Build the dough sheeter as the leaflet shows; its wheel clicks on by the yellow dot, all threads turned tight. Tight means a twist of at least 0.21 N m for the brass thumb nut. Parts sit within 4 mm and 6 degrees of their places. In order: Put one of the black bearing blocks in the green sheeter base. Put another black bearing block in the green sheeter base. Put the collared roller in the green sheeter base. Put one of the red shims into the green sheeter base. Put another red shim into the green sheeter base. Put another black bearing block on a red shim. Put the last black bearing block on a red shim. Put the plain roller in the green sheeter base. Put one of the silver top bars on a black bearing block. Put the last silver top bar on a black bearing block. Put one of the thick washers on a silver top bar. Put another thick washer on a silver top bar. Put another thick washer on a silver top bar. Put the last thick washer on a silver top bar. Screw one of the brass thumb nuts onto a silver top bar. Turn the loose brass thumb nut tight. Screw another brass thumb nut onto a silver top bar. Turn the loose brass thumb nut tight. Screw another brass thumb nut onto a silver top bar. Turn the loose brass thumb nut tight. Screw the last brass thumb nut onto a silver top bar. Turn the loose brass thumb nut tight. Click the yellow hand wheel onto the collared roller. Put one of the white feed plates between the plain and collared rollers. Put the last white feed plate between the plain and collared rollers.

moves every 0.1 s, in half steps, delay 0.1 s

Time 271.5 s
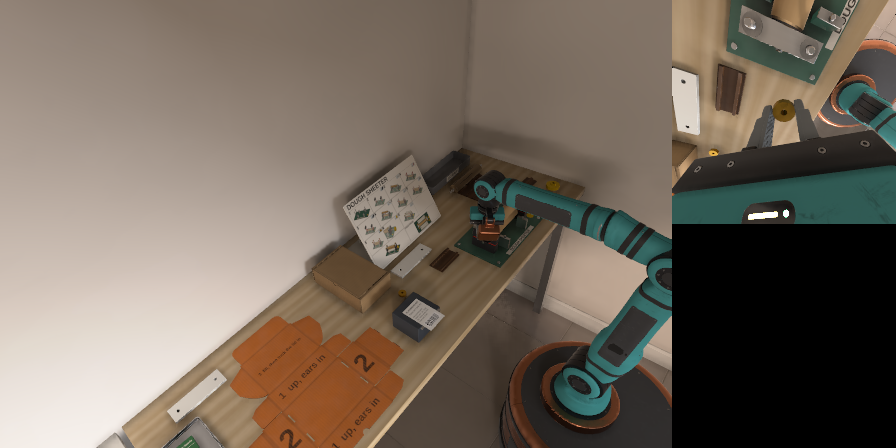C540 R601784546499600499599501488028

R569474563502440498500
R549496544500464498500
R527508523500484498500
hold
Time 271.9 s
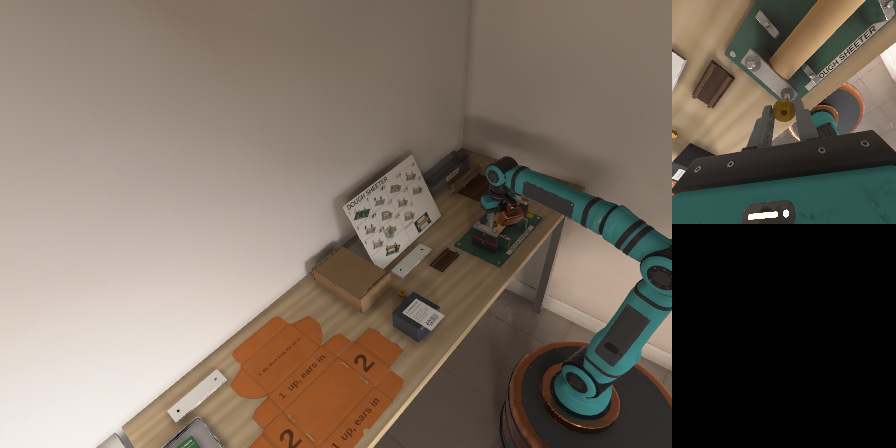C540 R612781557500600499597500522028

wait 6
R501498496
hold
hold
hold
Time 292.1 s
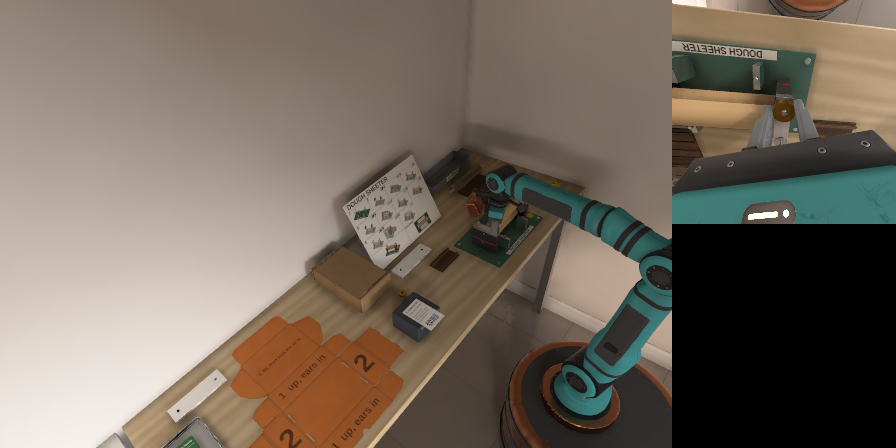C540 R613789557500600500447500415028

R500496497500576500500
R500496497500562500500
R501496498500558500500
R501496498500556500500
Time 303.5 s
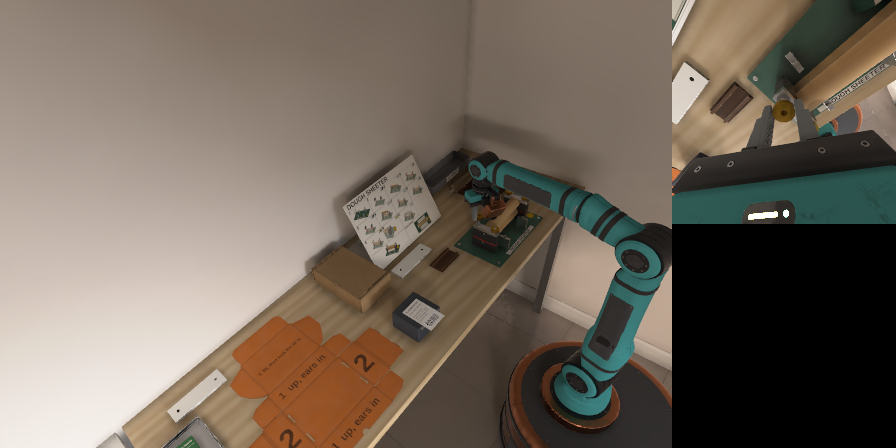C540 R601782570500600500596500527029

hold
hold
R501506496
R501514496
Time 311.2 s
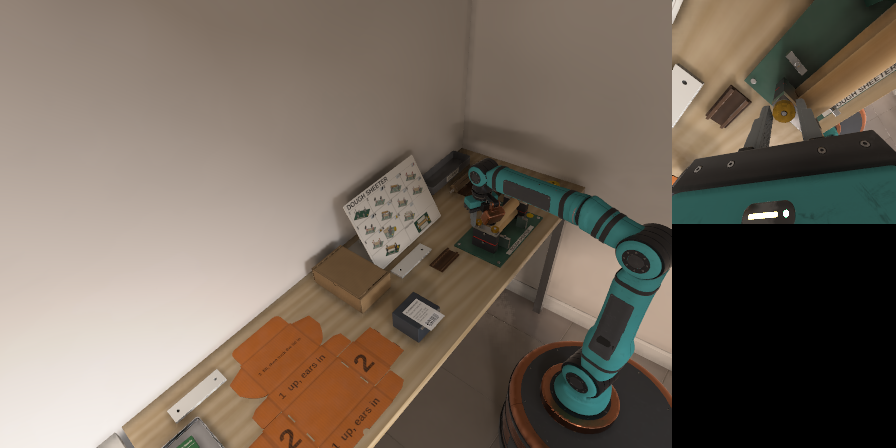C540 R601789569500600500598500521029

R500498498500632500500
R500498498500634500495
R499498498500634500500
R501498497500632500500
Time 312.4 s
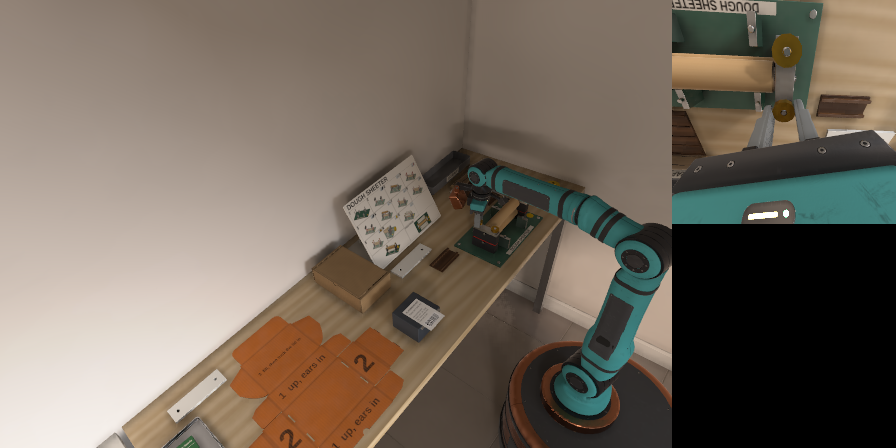C540 R601789569500600500443500418027

R501498496500634500500
R500498496500634500500
R501498496500634500500
R501498496500634500500
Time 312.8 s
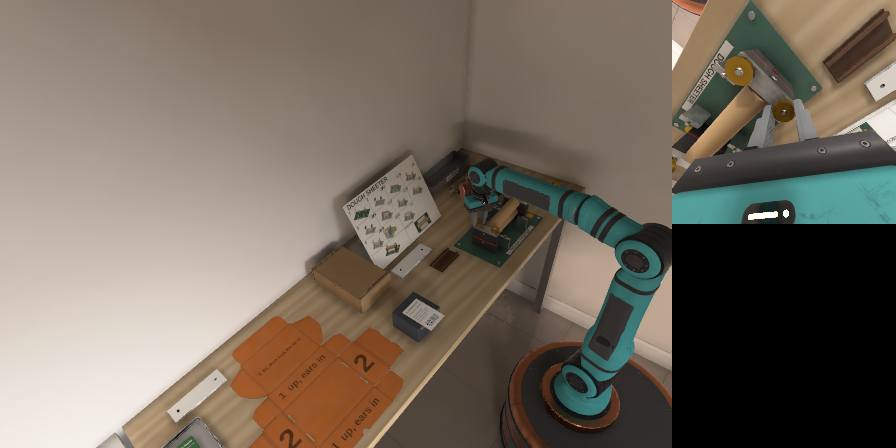C540 R601789570500600500401500485027

R500498496500632500500
R499498496500632500500
R500498496500632500500
R499498496500634500500
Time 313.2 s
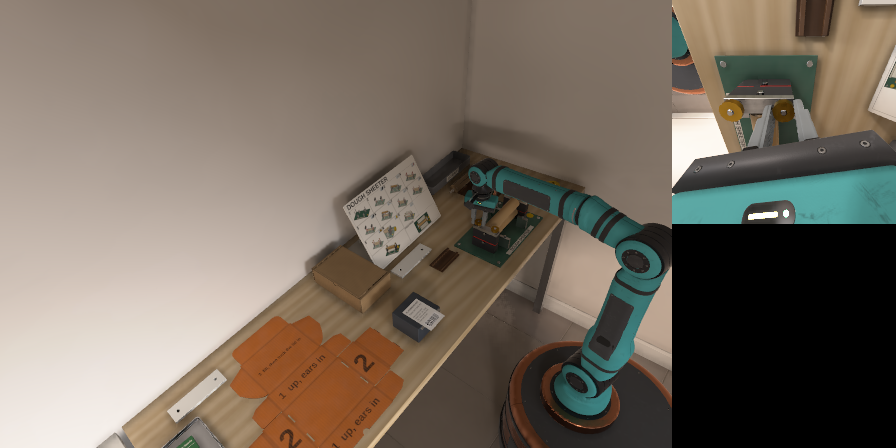C540 R601789570500600500421500561027

R500498497500634500500
R499498497500634500500
R499498498500632500500
R498498498500614500500
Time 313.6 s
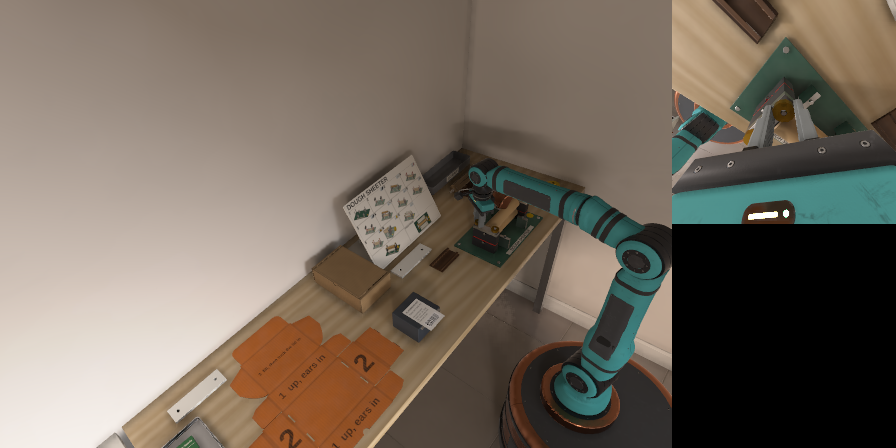C540 R601789569500600500490500600027

R498498498500584500510
R499498498500524500506
R499498498500452500500
R501496497500398500500
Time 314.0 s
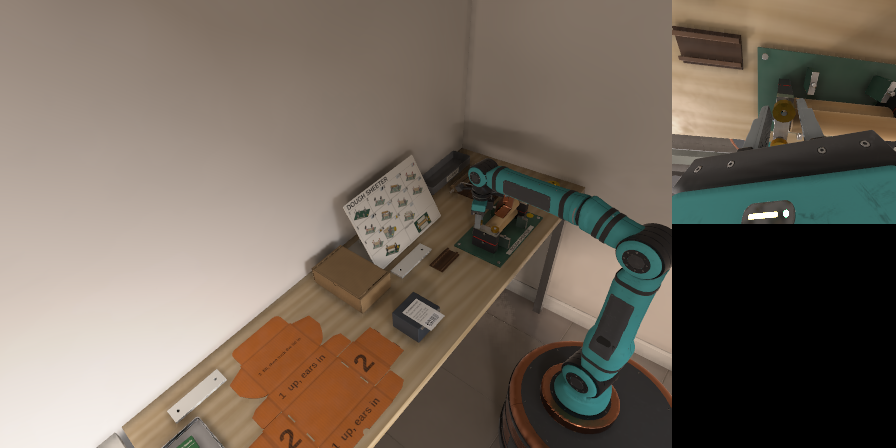C540 R601789569500600500543500590033

R501496497500374500500
R502496498500368500500
R502498498500368500500
R501498496500366500500
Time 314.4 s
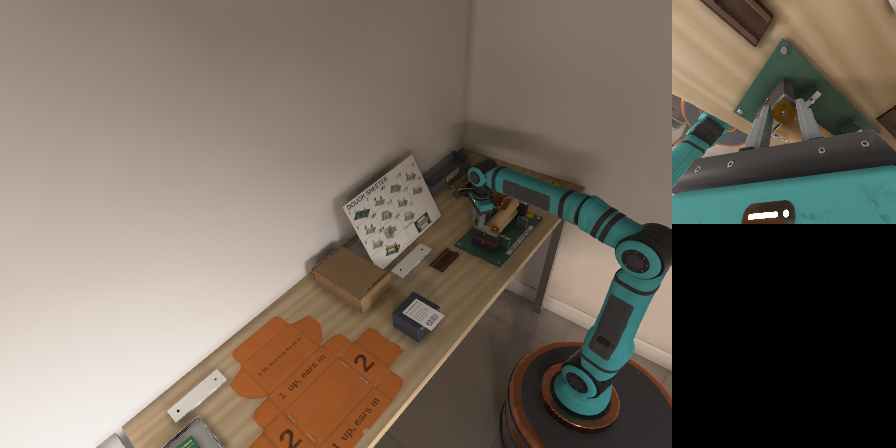C540 R601789569500600500477500597033

R502498496500366500500
R500498497500366500500
R501498499501368501500
R501498497501368502500
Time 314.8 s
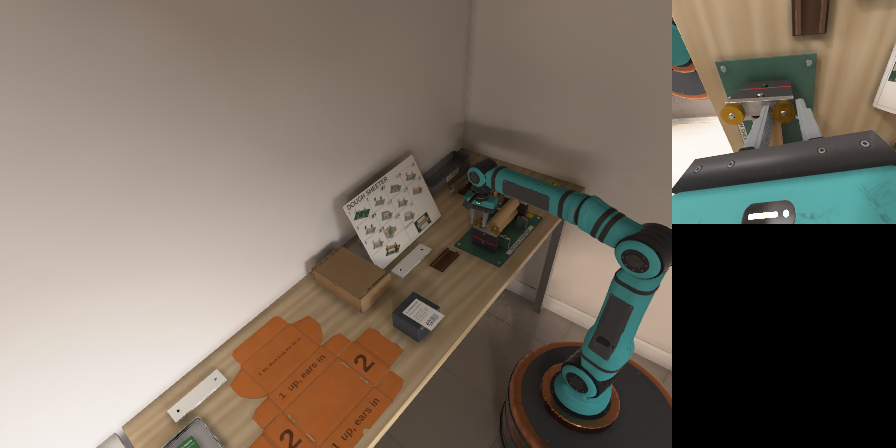C540 R601789569501600499413501550033

R501496497501368502500
R502496498500366500500
R502498498500366500500
R501498498500366500500
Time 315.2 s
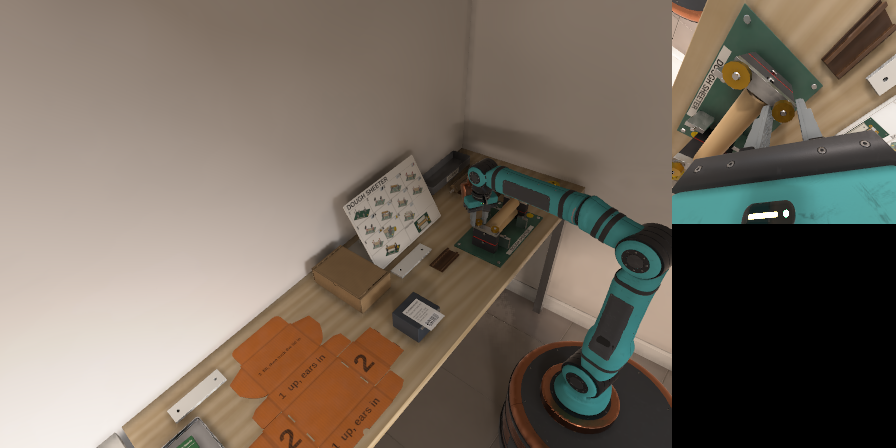C540 R601789569500600500404500472033

R502498496500368500500
R501496498500368500500
R502498499500368500500
R501498497500368500500
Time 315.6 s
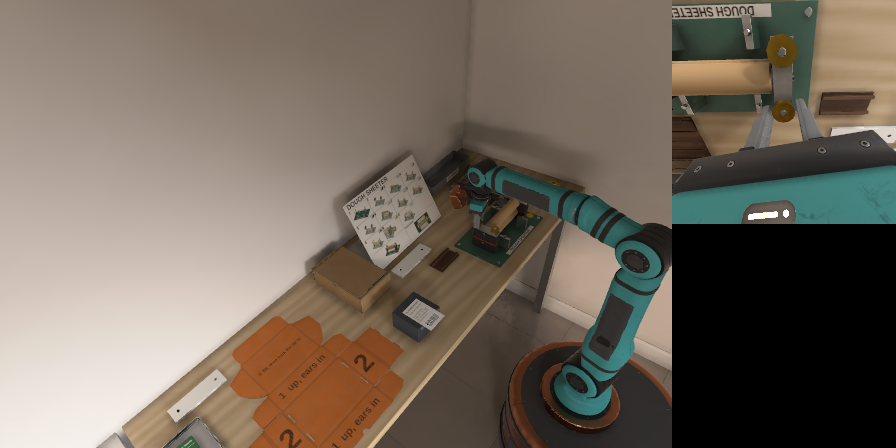C540 R601789569501600500454500411033

R501498498500368500500
R502496498500366500500
R500496498500366502500
R501498498497366501500
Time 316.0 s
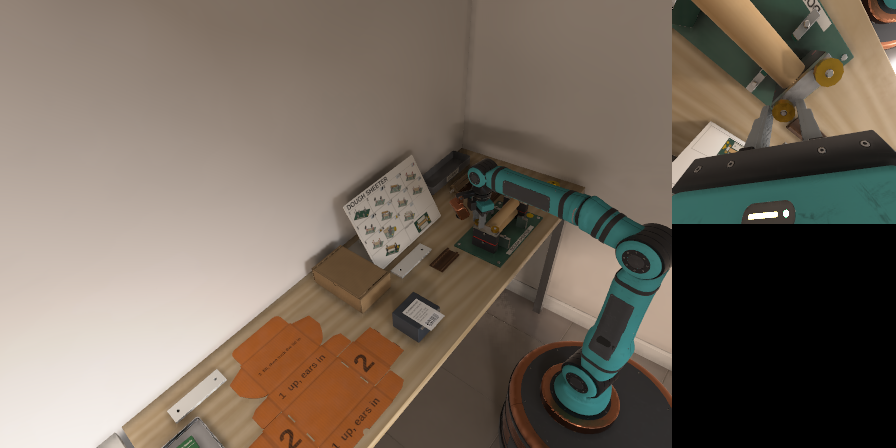C540 R601789569501600501533500406033

R501498498500368500500
R501498499500368500500
R500498497500368500500
R501498497500376500500
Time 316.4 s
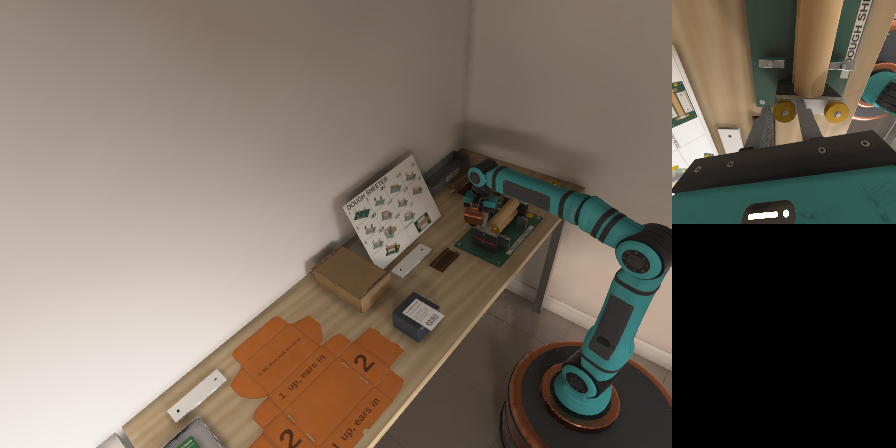C540 R601789569500600500591500459033

R502498498500402500500
R502498498500434500500
R500496498500466500500
hold
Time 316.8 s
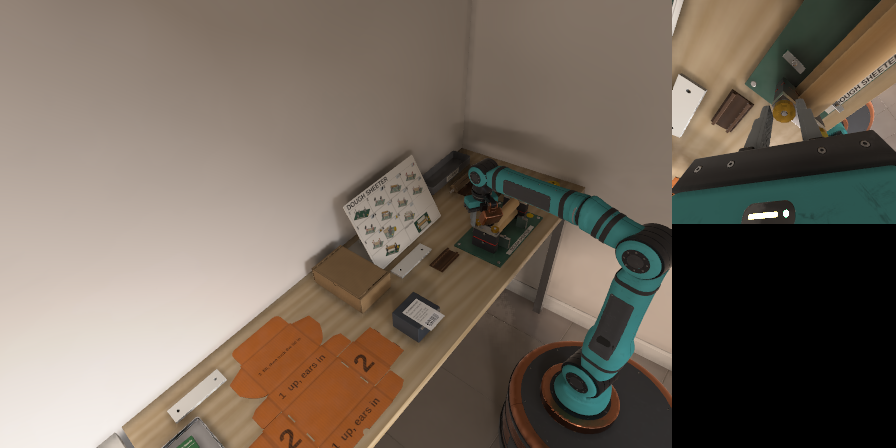C540 R601789569499600500598501521033

hold
hold
R503498497501546498491
R503498497501590498500
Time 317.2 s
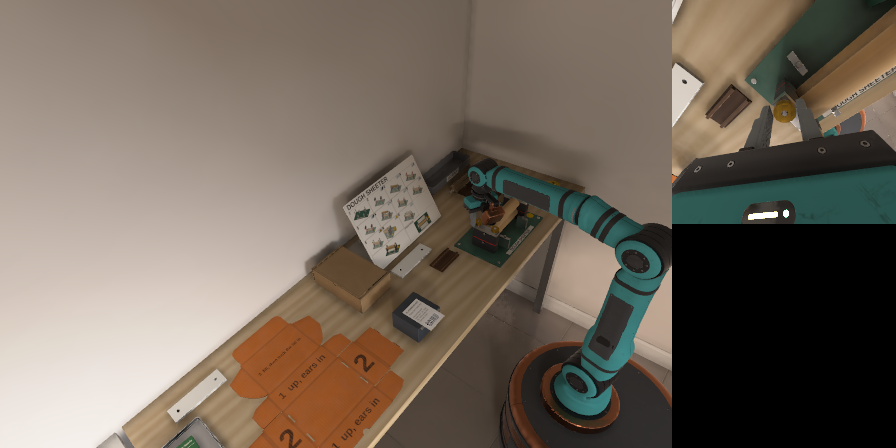C540 R601789569500600500596501527033

R501498496500624500500
R500498496500632500500
R499498496500634500495
R499498498500632500500
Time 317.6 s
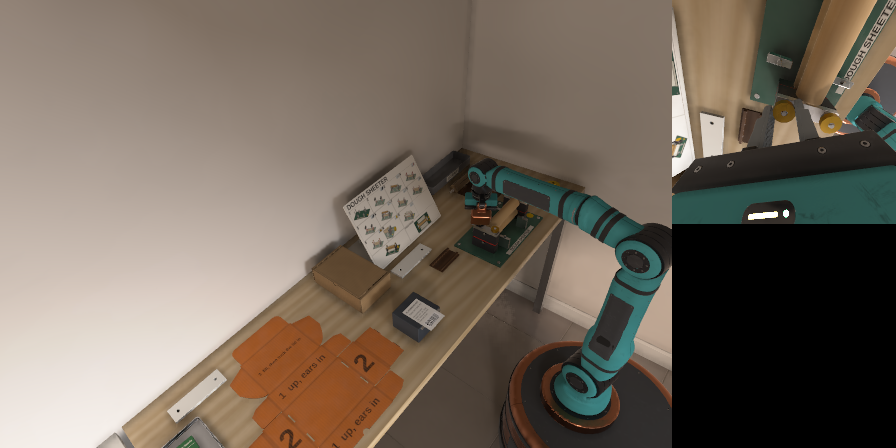C540 R601789569500600500594500465028

R501498497501632502500
R500498497501632501500
R500498497502634501500
R499498497502634501500
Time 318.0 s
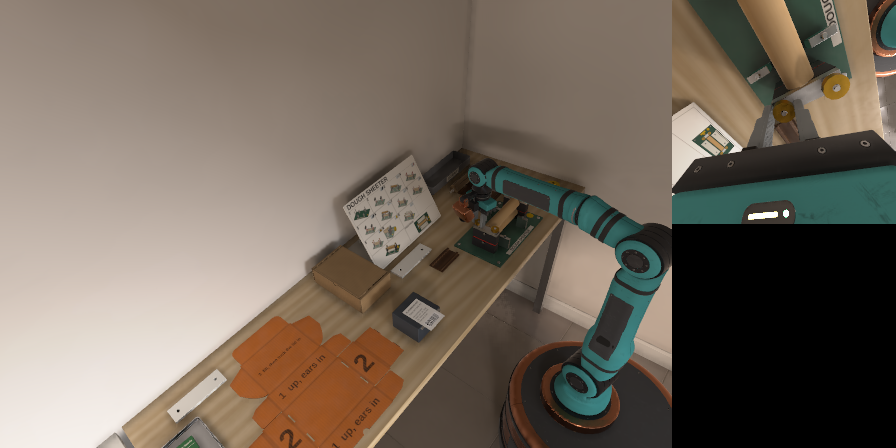C540 R601789569500600500540500408028

R500498498502634500500
R500498498500632500500
R500498498500632500500
R499498498500632500500
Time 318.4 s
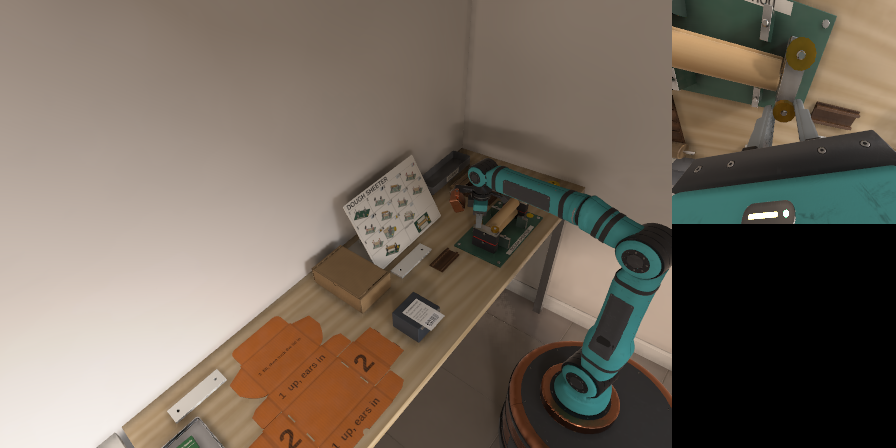C540 R601789569500600500461500408028

R501498497502634499500
R500498497501634499500
R499498497501634498500
R501498498500634500500
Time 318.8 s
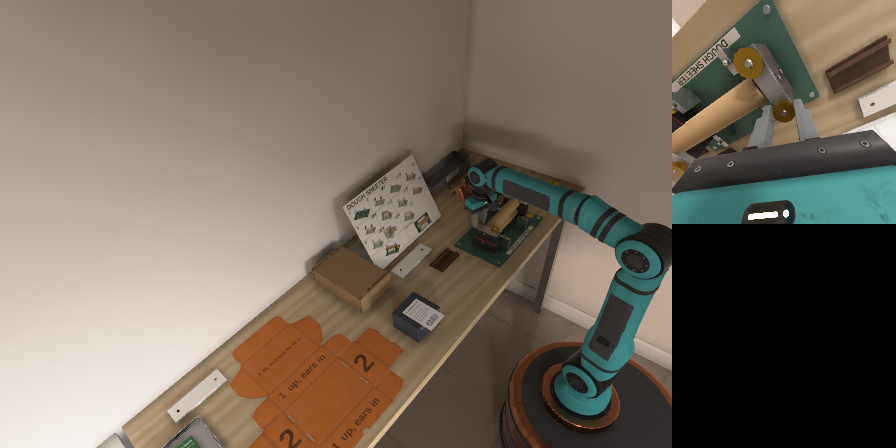C540 R601789569500600499406500465028

R500498498500632500500
R500498498500632500500
R499498498502632499500
R501498497502634499500
